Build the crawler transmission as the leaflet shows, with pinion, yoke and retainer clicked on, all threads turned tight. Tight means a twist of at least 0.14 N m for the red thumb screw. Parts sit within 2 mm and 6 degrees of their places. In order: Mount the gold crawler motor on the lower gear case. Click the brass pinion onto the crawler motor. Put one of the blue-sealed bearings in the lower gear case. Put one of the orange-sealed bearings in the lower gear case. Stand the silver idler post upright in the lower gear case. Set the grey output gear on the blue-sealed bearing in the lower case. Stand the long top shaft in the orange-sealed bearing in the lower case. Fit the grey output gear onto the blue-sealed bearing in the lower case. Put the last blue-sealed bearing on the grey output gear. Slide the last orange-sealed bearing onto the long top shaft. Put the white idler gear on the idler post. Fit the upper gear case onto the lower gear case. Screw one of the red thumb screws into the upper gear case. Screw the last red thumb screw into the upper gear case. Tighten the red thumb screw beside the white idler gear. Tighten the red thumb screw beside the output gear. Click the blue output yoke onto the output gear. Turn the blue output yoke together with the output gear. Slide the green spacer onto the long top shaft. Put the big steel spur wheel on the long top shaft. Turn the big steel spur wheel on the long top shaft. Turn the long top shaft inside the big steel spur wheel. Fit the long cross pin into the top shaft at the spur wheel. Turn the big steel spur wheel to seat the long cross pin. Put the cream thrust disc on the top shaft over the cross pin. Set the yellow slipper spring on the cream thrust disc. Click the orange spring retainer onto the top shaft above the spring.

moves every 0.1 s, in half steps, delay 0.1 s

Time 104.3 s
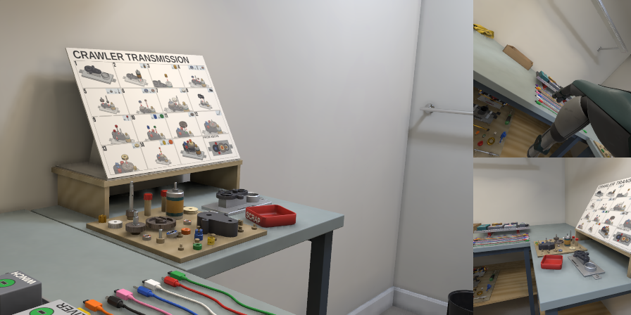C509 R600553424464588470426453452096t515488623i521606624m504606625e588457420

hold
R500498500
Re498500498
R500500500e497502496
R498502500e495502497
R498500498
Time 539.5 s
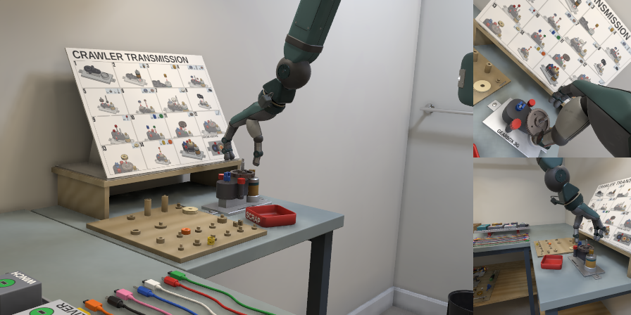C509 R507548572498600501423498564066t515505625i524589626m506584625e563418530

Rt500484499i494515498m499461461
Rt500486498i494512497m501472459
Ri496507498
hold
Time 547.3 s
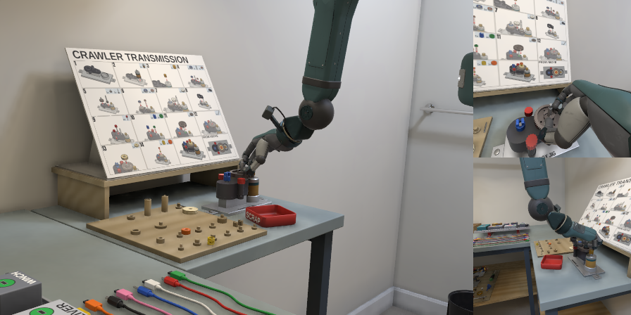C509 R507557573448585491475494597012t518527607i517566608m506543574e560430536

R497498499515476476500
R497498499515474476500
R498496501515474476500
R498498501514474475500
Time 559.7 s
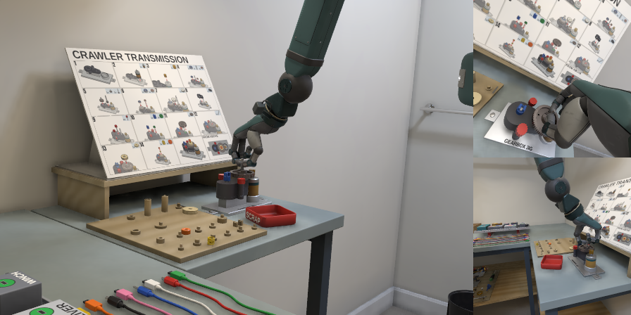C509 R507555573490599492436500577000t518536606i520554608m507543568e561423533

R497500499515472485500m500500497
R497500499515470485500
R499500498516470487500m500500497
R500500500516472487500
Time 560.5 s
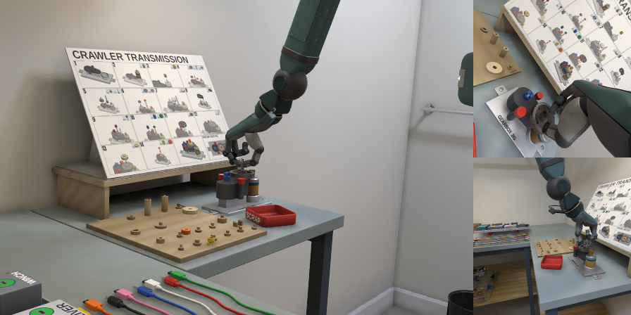C509 R507555573507598516410500545000t518536606i519554608m507544563e560423532

hold
hold
R500500500500500500500
hold
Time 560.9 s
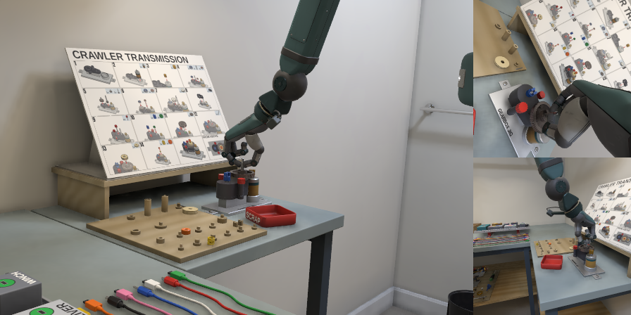C509 R507555573508597521408500539000t518536606i519554608m507544563e560423531

hold
Rt501503498i501497498
Rt500501500i500499500
Rt500498500i500501500
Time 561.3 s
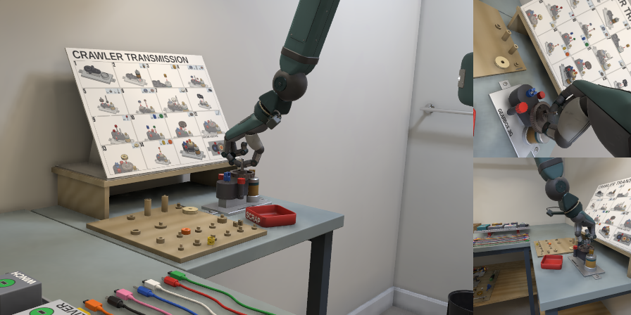C509 R507555573508597521408500539000t518536606i519554608m507544563e560423531

Rt499496500i499504500
Rt500495501i500504500
Rt500497500
Rt500501500i499504500m500499505
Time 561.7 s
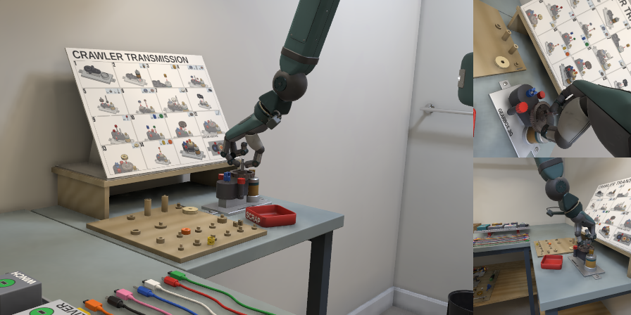C509 R507555573508597521408500539005t518531607i519558608m507544563e560423531

Ri499503500m500499507
R500500500498502501500t500501500m500499507
R500500500495508503500m499500506
R501500502492514506500m499500504
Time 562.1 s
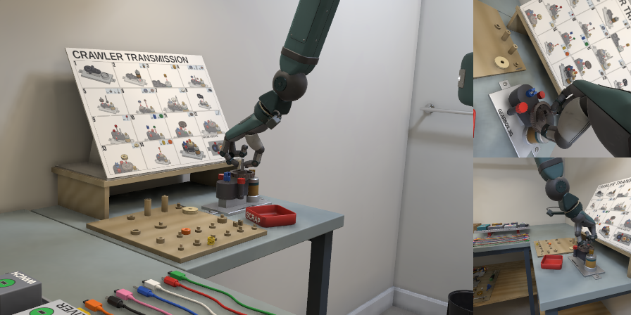C509 R507555573508598519409500541004t518533607i518561608m507543571e560423531

R501500502488522511500
R501500502484526513500m500501502
R501500502483530514500
R503500501483530514500
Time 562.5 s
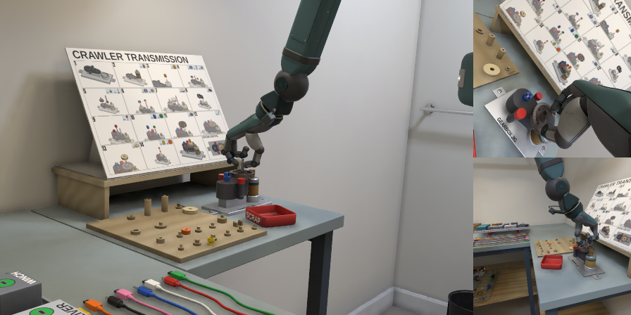C509 R507555573502600508417497556005t517532607i518562608m506544574e560423532

R503500501483530514500
R503500501483530514500
R503502501483530516500
R503502501483530516500
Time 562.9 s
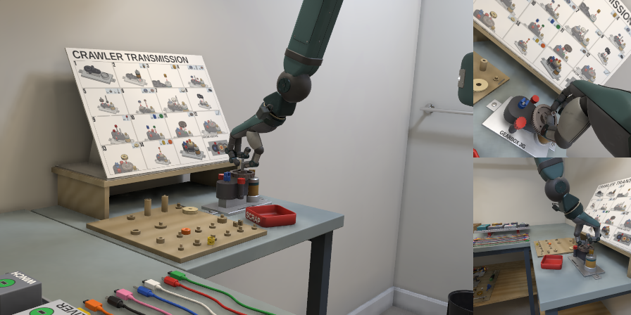C509 R507555573492600496432497573005t517532607i518562608m506544574e561423533

R501500502484526513500
R501500502487522509500
R501500502490516507500
R502500499494512506500
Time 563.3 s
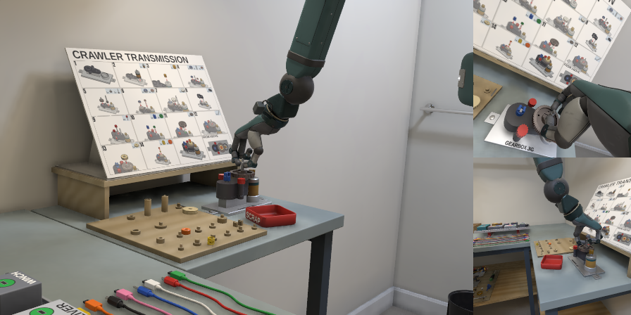C509 R507555573483598489445500583005t517532607i518562608m506544574e561424534

R500500500497506504500
R500500500
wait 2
Rt500505500i501494500
hold
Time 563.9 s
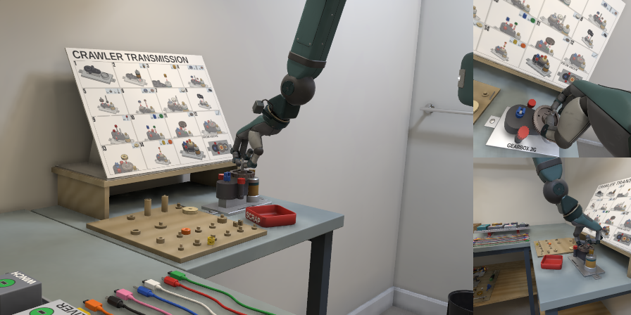C509 R507555573481597488447500585005t517533607i518561608m506544574e561424534

Ri501494500
Rt500497500i500494500
Rt500497499i500499499
Rt500501498i500498498m500500499
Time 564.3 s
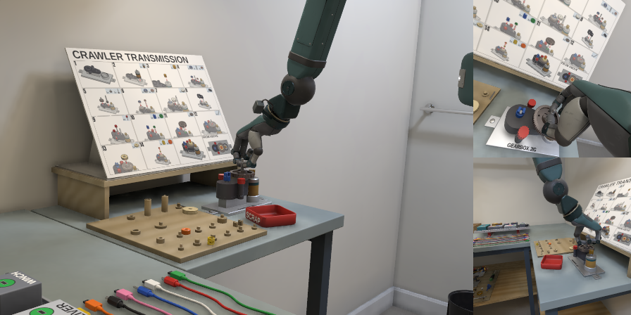C509 R507555573481597488447500585000t517534607i519555609m506544574e561424534

Rt501505497i501497497m500500497
hold
R500498500501496497500t501504499i501495498m500500497
R500498500507486492500m500500497
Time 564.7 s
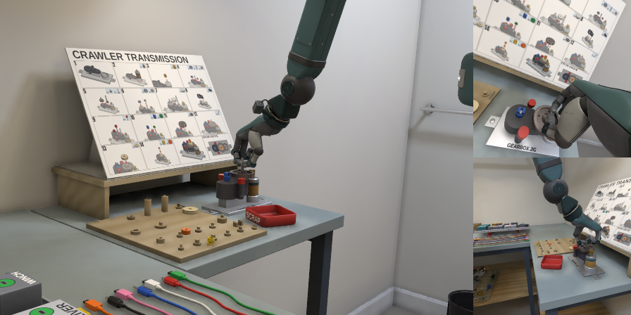C509 R507555573481597488447500585000t518535605i519554607m506544571e561424534

R497498499511478487500t500504499m500500497
R497498499512472484500t500505498i501495497m500500497
R499500498514472483500m500500497
R500500500515472485500
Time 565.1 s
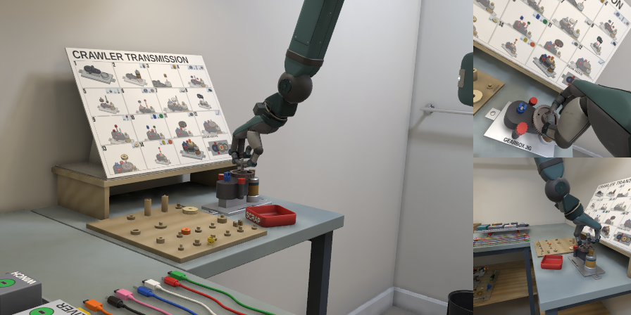C509 R507555573492599493434500575000t517535606i519554608m506544568e561423533

R499498498515472485500m500500497
R499498498515470485500
R499500498516470487500m500500497
R499500498517472489500
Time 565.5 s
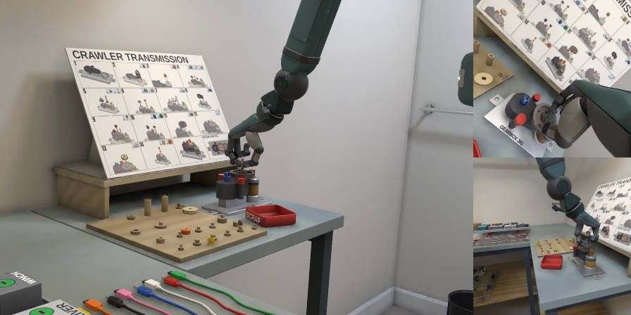C509 R507555573503600504420500560000t517535606i519554608m506544565e560423532

R499500498518472491500
R499500498519472490500
R499500498518474491500
hold
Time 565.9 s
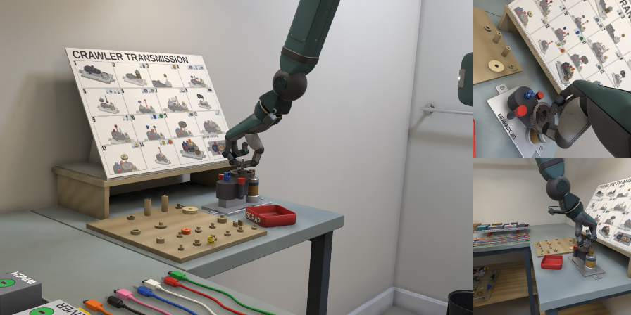C509 R507555573508598518409500542000t517535606i519554608m506544563e560423531

hold
R500500500500500500500
hold
hold
Rt500503499i500497499m500501500
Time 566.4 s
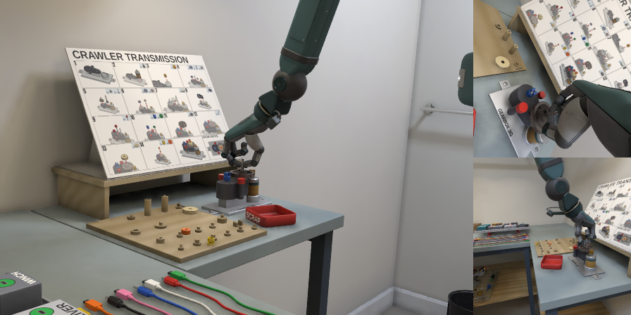C509 R507555573509597521408500538000t517535606i519554608m506544563e560423531

Rt500501500i500499500m500501500
Rt500498500i500502500m500499500
R501500502t500496500i500504500m500499500
Rt500495501i500504500
Rt500497500i500504500m500500501
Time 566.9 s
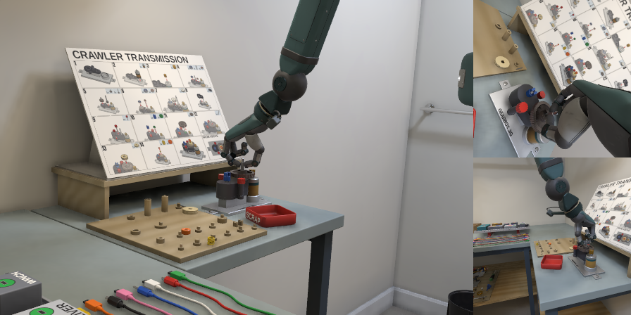C509 R507555574509597521408500539004t517532606i519557608m506544563e560423531

Rt500501500i499504500m500500505
Rm500500506
Rm500500506
R500496500496506502500m500500506
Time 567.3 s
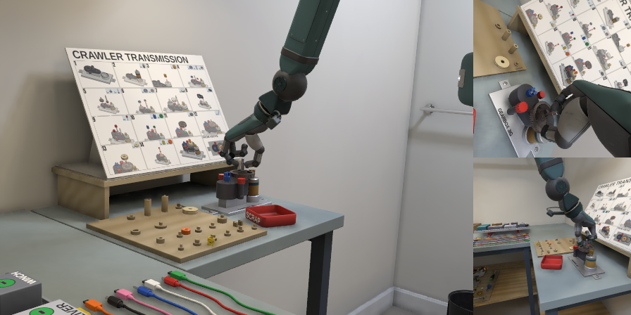C509 R507555574509597521408500539005t517532607i518561608m506544569e560423531

R501492502491512505500m500500505
R502490504490516507500m500500502
R504490503490518507500m500500502
R503488501489518508500
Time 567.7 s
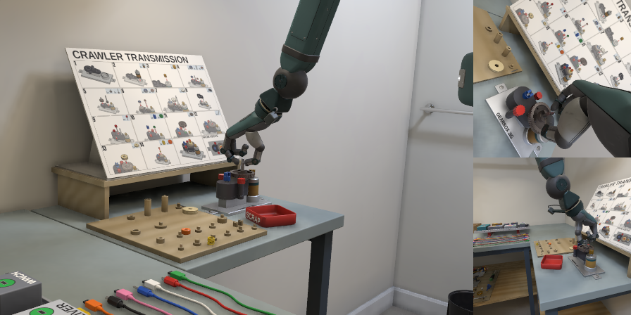C509 R507553574506599514412499548005t517532607i518561608m506543573e561422531

R501488502489518508500
R502488504488518507500
R504490503488520507500
R504490503489520508500
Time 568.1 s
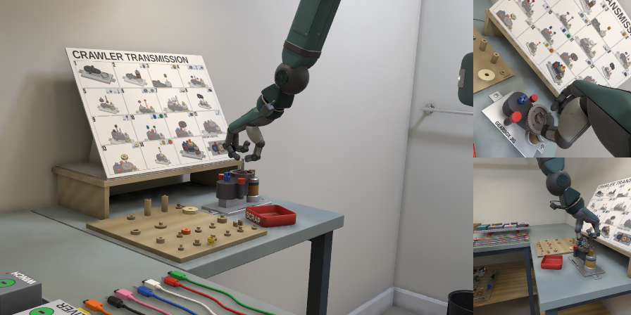C509 R507551574502600505420499560005t517532606i518561608m506543574e562420531

R504490503490518507500
R502488504490518507500
R501488502490518507500
R501490502491514505500
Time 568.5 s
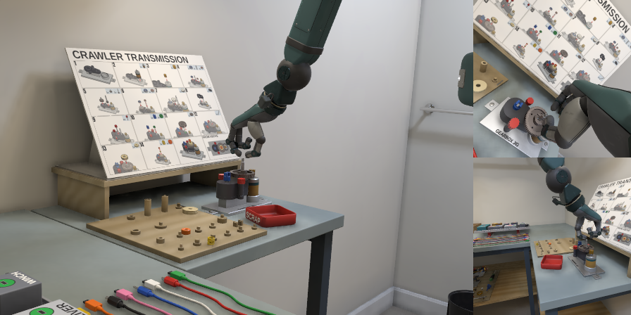C509 R508549574496600498428499570005t517532606i518561608m506543574e563418531

R503494501493510504500
R501498502496506502500
R500500500
hold
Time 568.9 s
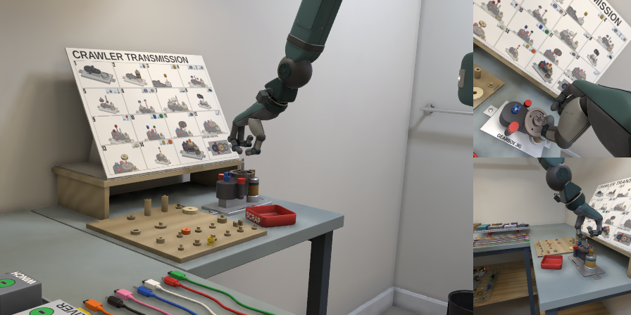C509 R508548574495600495432500573005t517532606i518561608m506543574e564418532

hold
hold
R500504500504494498500
R499510498506488494500
R496514497510482493500
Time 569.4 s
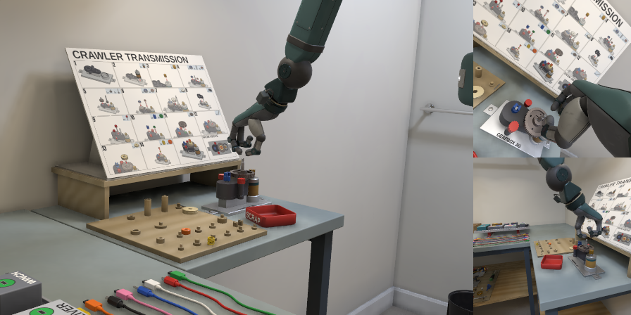C509 R508549574496600497429500570005t517532606i518561608m506543574e563418532

R496516497511480492500
R496516497511480492500
R498516496511480492500
R498516496510482493500
